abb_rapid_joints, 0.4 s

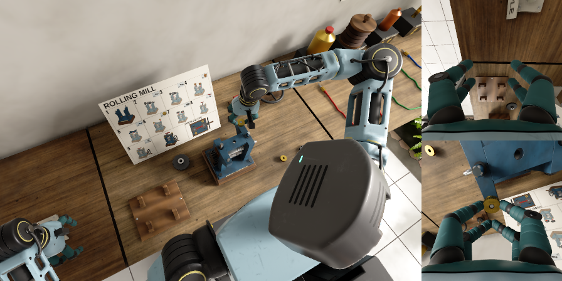R joints 119 38 -107 118 106 -82 3, 402 -105 234, 8 -3 -100, 30 95 0, 20, tips 18 -18 130, 19 18 131, -19 5 126, -19 -5 126. L joints -47 60 71 115 -101 115 -3, 268 533 201, 0 0 -100, 100 1 0, 61, tips 19 39 131, 19 -39 131, -19 -39 131, -19 39 131. Torso joints 713. Base. Camera 104 183 915, 35 -21 -91, -44 -90 4
T_ROB_R: MoveAbsJ [119.4,38.3,-106.8,118.0,106.0,-81.9,3.2], vmax, fine, tool0;
T_ROB_R: g_MoveTo 20.4;
T_ROB_R: Set_thumb [18.3,-18.1,130.4];
T_ROB_R: Set_index [18.6,18.5,131.0];
T_ROB_R: Set_middle [-18.6,4.9,126.2];
T_ROB_R: Set_ring [-18.6,-4.9,126.3];
T_ROB_L: MoveAbsJ [-47.4,59.7,70.9,115.4,-101.1,115.3,-3.3], vmax, fine, tool0;
T_ROB_L: g_MoveTo 61.4;
T_ROB_L: Set_thumb [18.7,38.9,131.0];
T_ROB_L: Set_index [18.6,-38.8,131.0];
T_ROB_L: Set_middle [-18.6,-38.6,131.0];
T_ROB_L: Set_ring [-18.6,38.9,131.4];
Set_torso [713.2];
Set_base [0.0,0.0,0.0];

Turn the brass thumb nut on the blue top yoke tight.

T_ROB_R: MoveAbsJ [120.0,38.1,-107.4,117.8,106.6,-82.6,14.6], vmax, fine, tool0;
T_ROB_R: g_MoveTo 5.6;
T_ROB_R: Set_thumb [18.5,9.9,116.3];
T_ROB_R: Set_index [18.6,-21.5,105.0];
T_ROB_R: Set_middle [-18.6,-20.2,107.8];
T_ROB_R: Set_ring [-18.6,20.3,107.9];
T_ROB_L: g_MoveTo 61.6;
T_ROB_L: Set_thumb [18.7,39.0,131.4];
T_ROB_L: Set_index [18.6,-38.5,130.8];
T_ROB_L: Set_middle [-18.6,-38.1,130.4];
T_ROB_L: Set_ring [-18.6,39.2,131.4];
Set_base [-0.1,0.0,0.0];
